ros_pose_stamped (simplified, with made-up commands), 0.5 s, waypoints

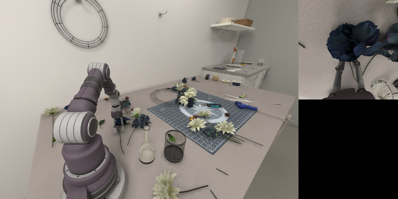R 131 240 18, -3 -18 -98, 99 -17 0, 21. Camera 43 -259 419, 42 80 -43, 88 -47 0
pose: {position: {x: 0.1309, y: 0.2403, z: 0.0179}, orientation: {x: 0.760, y: 0.643, z: -0.070, w: 0.060}}
gripper: {position: 0.0211}

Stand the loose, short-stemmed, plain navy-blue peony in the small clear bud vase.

pose: {position: {x: 0.1312, y: 0.2400, z: 0.0170}, orientation: {x: 0.760, y: 0.643, z: -0.069, w: 0.059}}
gripper: {position: 0.0000}
